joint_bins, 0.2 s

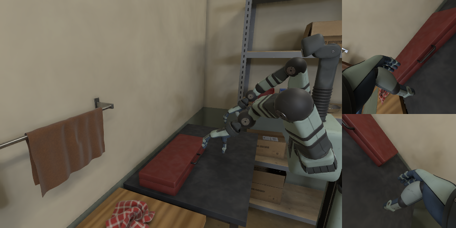R joints 170 -17 -29 133 -33 -6 -8, 430 -250 172, 0 0 -100, 100 2 0, 70, tips 12 -2 105, 18 80 105, 3 80 105, -11 81 102. L joints 157 38 54 138 63 6 4, 439 170 189, 17 0 -99, -99 -2 -17, 70, tips 13 2 104, 18 -81 105, 3 -81 105, -11 -81 102. Torso joints 598. Base. Camera 252 991 616, 42 -86 -30, -90 -43 -2

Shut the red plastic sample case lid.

done
